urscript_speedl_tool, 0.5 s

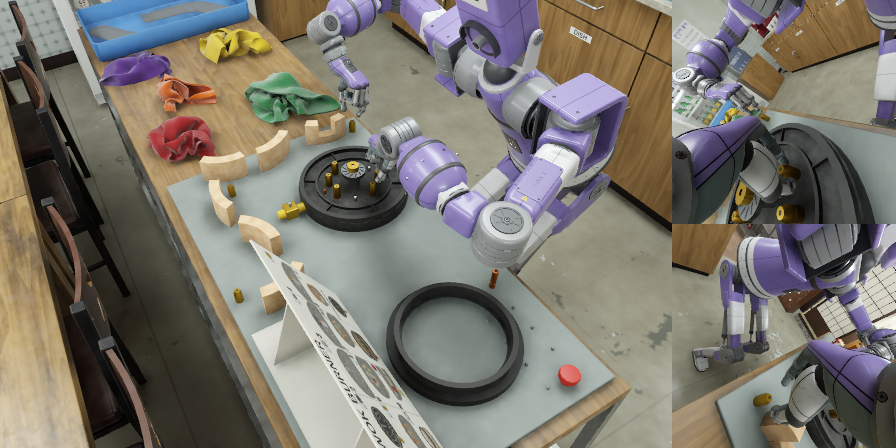R 3 886 1262, -15 97 -22, 82 0 -57, 18, tips 15 24 125, 15 70 125, 6 43 74, -10 40 66. L 63 899 1013, -25 97 1, 3 2 -100, 9, tips 15 -29 124, 16 -62 125, 7 -45 63, -10 -43 56. Base. Camera 967, -3 73 69, 100 4 0

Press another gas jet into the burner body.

speedl(in_tool([0.000, 0.000, 0.001, -0.01, 0.00, -0.04]), a=5) # right
rq_move(208) # right
set_thumb([0.000, 0.000, 0.000]) # right
set_index([0.000, 0.000, 0.000]) # right
set_middle([0.000, 0.000, 0.000]) # right
set_ring([0.000, 0.000, 0.000]) # right
speedl(in_tool([0.022, 0.083, -0.089, 0.00, 0.00, 0.00]), a=5) # left
rq_move(215) # left
set_thumb([0.000, 0.000, 0.003]) # left
set_index([0.001, -0.004, 0.000]) # left
set_middle([0.000, 0.002, 0.016]) # left
set_ring([0.000, 0.003, 0.016]) # left
set_base([0.000, 0.000, 0.000])
